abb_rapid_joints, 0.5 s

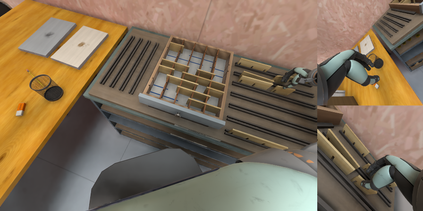R joints -36 77 24 90 81 -43 34, 316 -674 94, 1 0 -100, 86 -51 1, 24, tips 13 21 105, 18 58 106, 4 58 106. L joints 27 121 -39 123 123 -28 -4, 403 389 229, 0 0 -100, -90 43 0, 25, tips 13 -20 104, 18 -58 105, 3 -58 105. Torso joints 239. Base. Camera 123 -20 584, 42 -15 -89, -27 -96 4
T_ROB_R: MoveAbsJ [-35.6,76.7,23.6,90.1,80.7,-42.6,33.9], vmax, fine, tool0;
T_ROB_R: g_MoveTo 24.3;
T_ROB_R: Set_thumb [12.6,21.4,104.8];
T_ROB_R: Set_index [17.5,58.4,105.8];
T_ROB_R: Set_middle [3.9,58.1,105.6];
T_ROB_L: MoveAbsJ [27.0,120.8,-38.7,122.8,123.2,-27.9,-3.6], vmax, fine, tool0;
T_ROB_L: g_MoveTo 25.3;
T_ROB_L: Set_thumb [12.6,-20.1,104.0];
T_ROB_L: Set_index [17.9,-57.8,104.9];
T_ROB_L: Set_middle [3.1,-58.2,104.9];
Set_torso [239.3];
Set_base [0.0,0.0,0.0];

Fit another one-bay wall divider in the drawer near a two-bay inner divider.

T_ROB_R: MoveAbsJ [-34.1,76.1,21.7,89.6,79.6,-41.9,33.9], vmax, fine, tool0;
T_ROB_R: g_MoveTo 12.0;
T_ROB_R: Set_thumb [12.6,27.4,104.8];
T_ROB_R: Set_index [17.6,51.4,105.8];
T_ROB_R: Set_middle [3.9,52.1,105.6];
T_ROB_L: g_MoveTo 25.5;
T_ROB_L: Set_thumb [12.6,-20.3,104.1];
T_ROB_L: Set_index [18.3,-57.7,104.8];
T_ROB_L: Set_middle [2.6,-58.2,104.9];
